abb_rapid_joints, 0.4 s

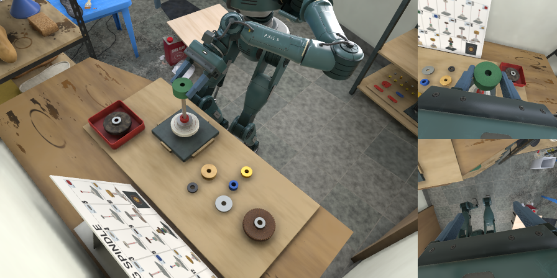R joints 122 51 -95 115 -63 99 -114, 369 -194 260, 0 0 -100, 0 -100 0, 110. L joints 91 51 -84 120 39 -71 -109, 563 165 235, 86 -8 -50, -10 -100 0, 55. Torso joints 388. Base. Camera 975 597 857, -44 -35 -83, -66 75 3
T_ROB_R: MoveAbsJ [121.8,50.6,-95.1,115.2,-63.3,98.9,-114.2], vmax, fine, tool0;
T_ROB_R: g_MoveTo 110.0;
T_ROB_L: MoveAbsJ [91.3,50.6,-84.2,120.1,38.9,-70.9,-108.7], vmax, fine, tool0;
T_ROB_L: g_MoveTo 55.1;
Set_torso [387.7];
Set_base [0.0,0.0,0.0];

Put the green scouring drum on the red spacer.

T_ROB_L: MoveAbsJ [90.2,50.7,-84.7,120.5,37.2,-70.5,-107.8], vmax, fine, tool0;
T_ROB_L: g_MoveTo 45.4;
Set_base [0.2,0.2,0.0];
